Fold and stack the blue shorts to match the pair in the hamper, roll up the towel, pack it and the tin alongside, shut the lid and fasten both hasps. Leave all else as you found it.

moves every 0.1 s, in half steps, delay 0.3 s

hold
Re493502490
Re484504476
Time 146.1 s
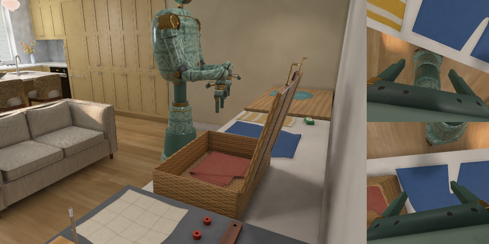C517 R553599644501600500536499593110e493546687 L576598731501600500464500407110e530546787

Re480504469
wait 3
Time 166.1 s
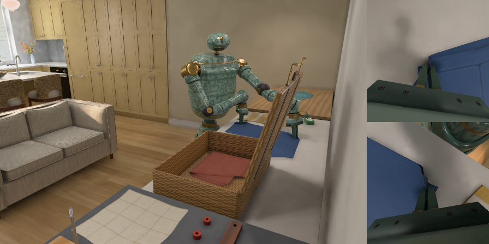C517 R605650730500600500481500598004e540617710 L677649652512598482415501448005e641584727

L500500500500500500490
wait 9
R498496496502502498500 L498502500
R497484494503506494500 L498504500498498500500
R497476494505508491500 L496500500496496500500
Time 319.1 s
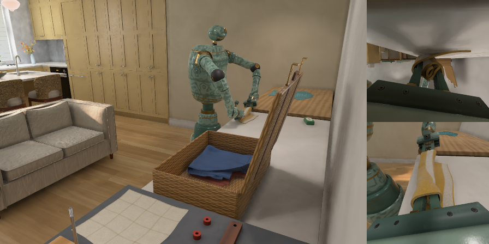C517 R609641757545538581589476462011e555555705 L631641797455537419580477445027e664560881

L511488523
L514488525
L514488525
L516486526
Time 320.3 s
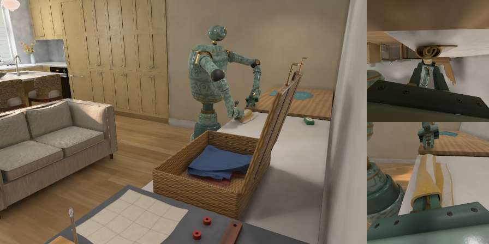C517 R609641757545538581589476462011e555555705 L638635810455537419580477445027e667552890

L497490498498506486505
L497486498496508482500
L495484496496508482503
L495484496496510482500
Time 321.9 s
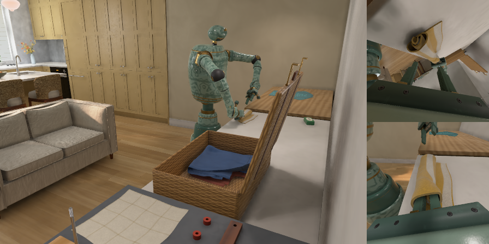C517 R609641757545538581589476462011e555555705 L635625806459552425540437434054e668543894

L490496490496522472504
L490496490494522471500
L490496490494522471504
L489496487496524472500
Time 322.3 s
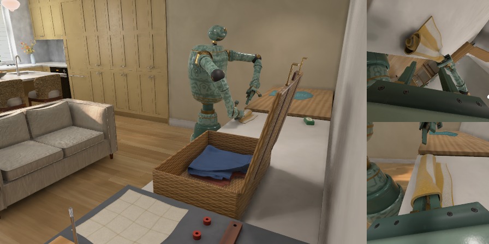C517 R609641757545538581589476462011e555555705 L634625804459557429516428433061e669541892

L489496487496524472504
L489498487494524471500
L491498489494524471504
L491498486494524471500
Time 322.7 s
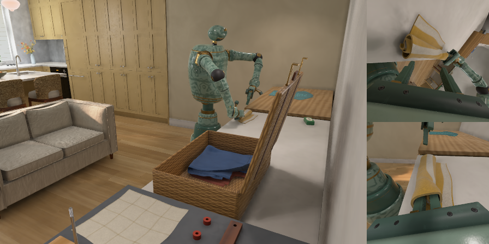C517 R609641757545538581589476462011e555555705 L632624801460563434489425435069e670538887

L491500486494524471504
L491500486494524471500
L489500487494524471503
L489500487494524471500
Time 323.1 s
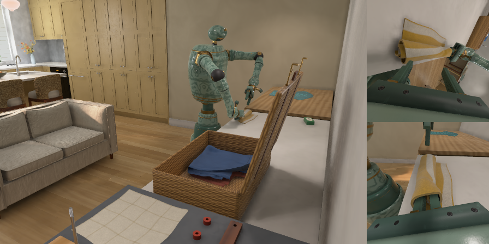C517 R609641757545538581589476462011e555555705 L630624798463569438462427442077e670535880

L491500486496526472500
L491500486496528475500
L491502489498530476503
L490504490499530477500
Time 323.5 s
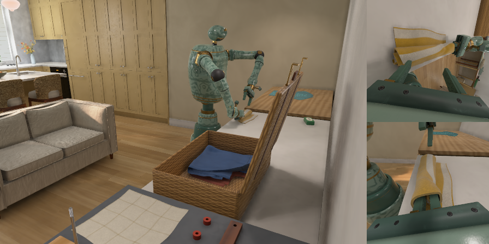C517 R609641757545538581589476462011e555555705 L628624795467574441438436454080e669532873

L491502489499530477500
L491504489499530477500
L491504489498530479503
L493506490498528479500
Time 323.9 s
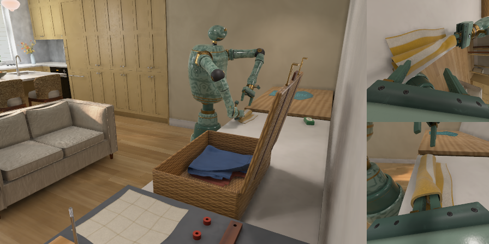C517 R609641757545538581589476462011e555555705 L626625793468579447420448471083e667526863

L494506488498528479500
L491508489498528479500
L491508489500528480503e480492463
L492508487500526480500e480496466
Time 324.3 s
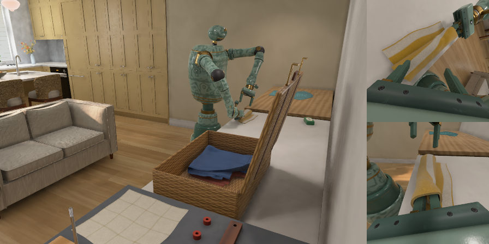C517 R609641757545538581589476462011e555555705 L625626790470583453408462490086e663522853

L492508487500526480500e481494469
L492508487498526482500e479498468
L491510486498524482500e481498472
L491510486498524482500e479500470
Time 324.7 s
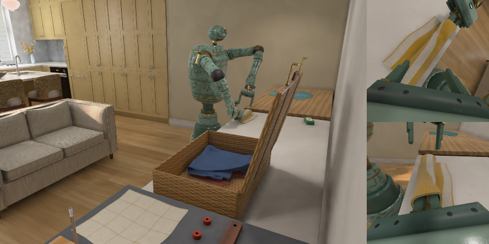C517 R609641757545538581589476462011e555555705 L623628787474587458403476510089e659519845

L491510486497524483503e478504469
L491516486499522484500e479510470
L490518483501522486500e482512474
L488528482501522488500e483522475
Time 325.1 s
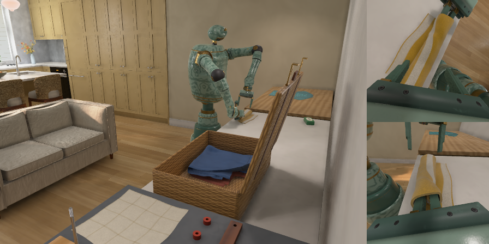C517 R609641757545538581589476462011e555555705 L621630784478590462405488527089e655519838

L488536482501520488500e483534475
L490542483501514491500e488544482
L492544484499508494500e492550487
L492548487500504497500e494556491
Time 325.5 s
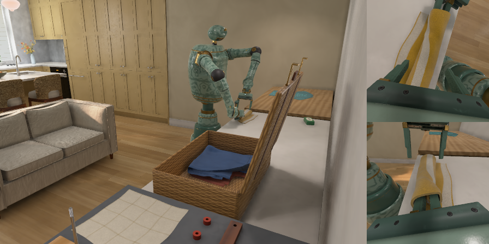C517 R609641757545538581589476462011e555554705 L620635781481592465410497543092e651522832

L494546488e497554498
L496528492e500536503
L498510499
hold
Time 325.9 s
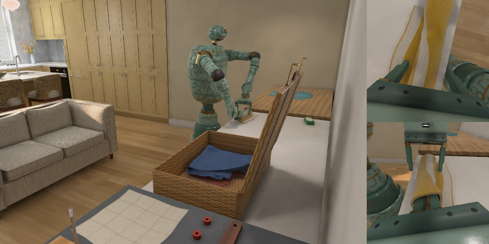C517 R609641757545538581589476462011e555555705 L618645777482593467412500548092e648532828

hold
L502498497500500500492
L505498496500500500482e500500500
L508498496e503502502
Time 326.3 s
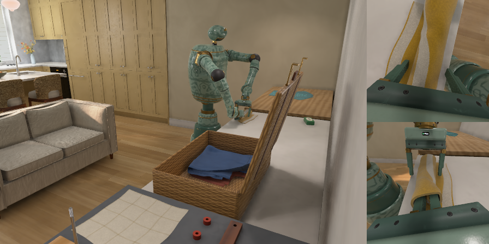C517 R609641757545538581589476462011e555555705 L617648777482593467412500548092e648537829

L510500497500500500490e502502501
L511500495e502502501
L509498494500500500490e500502500
L508498496e502502501
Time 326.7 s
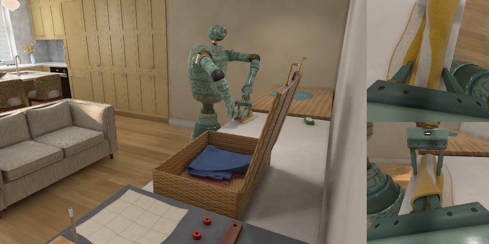C517 R609641757545538581589476462011e555555705 L619648776482593467412500548064e649536829

L509498494500500500490e500502500
L509500494e504504505
L509500494498500499492
L508500496
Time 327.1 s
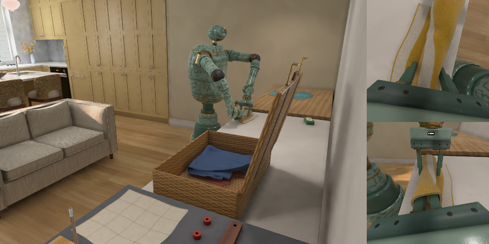C517 R609641757545538581589476462011e555555705 L621648775482593467412500548044e649537829

L508500496500500500492e505506506
L508500496e509510511
L507500497500500500497e509510511
Le505506506
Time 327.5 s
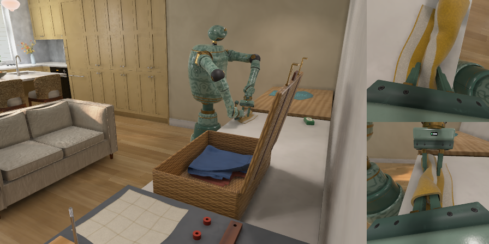C517 R609641757545538581589476462011e555555705 L622648774483593467412501548028e649537830

hold
hold
L500500500500500500496
hold
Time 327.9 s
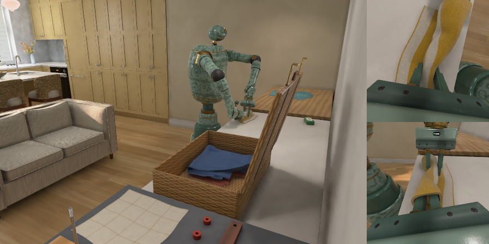C517 R609641757545538581589476462011e555555705 L624648773482593467412500548026e651539832

hold
hold
hold
hold
